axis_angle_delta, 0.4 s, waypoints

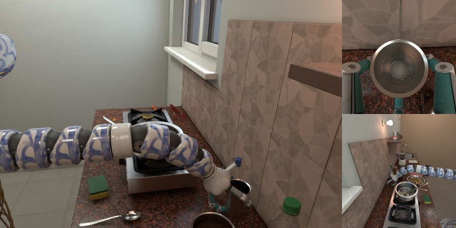R 866 521 855, 49 46 -74, 32 -89 -34, 86, tips 0 -52 147, 43 25 147, -44 25 147. Camera 1021 -138 1403, -50 78 -37, 84 55 3

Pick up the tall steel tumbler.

position: 0.0 0.1 0.0; gripper: 8.4; thumb: 0.0 0.3 0.0; index: 0.1 0.1 0.0; middle: 0.0 0.0 0.1
